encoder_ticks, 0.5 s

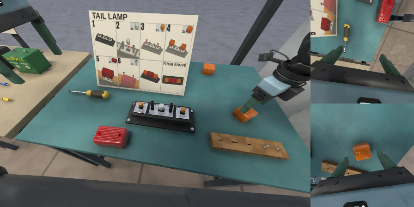R joints 137 64 -97 113 98 -92 21, 472 -327 72, 1 0 -100, 46 -89 0, 85. L joints 153 58 -89 108 -65 110 -40, 437 300 235, 0 0 -100, -100 9 0, 110. Torso joints 329. Base. Head 4 52. Camera 214 5 383, 61 4 -79, 6 -100 0
3604,2778,941,3333,3159,999,2290,85,3786,2705,1039,3276,1309,3301,1589,110,329,0,0,2048,2089,2639

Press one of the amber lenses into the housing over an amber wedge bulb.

3557,2781,928,3339,3122,1039,2287,67,3786,2705,1039,3276,1309,3301,1589,110,329,0,0,2048,2089,2639
